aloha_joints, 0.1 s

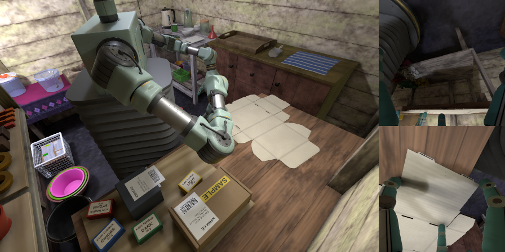R joints 52 33 -73 121 97 -119 13, 393 -111 831, 8 6 -100, -30 95 3, 142, tips 0 -90 142, 73 43 145, -67 39 148. L joints 42 51 -60 95 101 -76 -85, 474 239 786, 8 -43 -90, 77 60 -22, 142, tips 0 109 127, 95 -55 129, -95 -55 129. Torso joints 395. Base. Camera 203 -729 1435, 6 73 -68, 99 -15 -6
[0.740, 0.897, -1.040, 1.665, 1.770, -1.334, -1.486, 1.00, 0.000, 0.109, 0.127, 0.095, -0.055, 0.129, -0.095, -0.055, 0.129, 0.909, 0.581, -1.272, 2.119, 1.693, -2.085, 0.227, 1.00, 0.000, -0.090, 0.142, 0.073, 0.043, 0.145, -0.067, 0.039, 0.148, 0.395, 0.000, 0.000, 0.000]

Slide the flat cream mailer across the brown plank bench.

[0.739, 0.898, -1.040, 1.665, 1.770, -1.334, -1.486, 1.00, 0.000, 0.109, 0.127, 0.096, -0.055, 0.129, -0.096, -0.055, 0.129, 0.907, 0.547, -1.295, 2.137, 1.680, -2.083, 0.294, 1.00, 0.000, -0.084, 0.146, 0.074, 0.041, 0.145, -0.070, 0.040, 0.147, 0.395, 0.000, 0.000, -0.001]
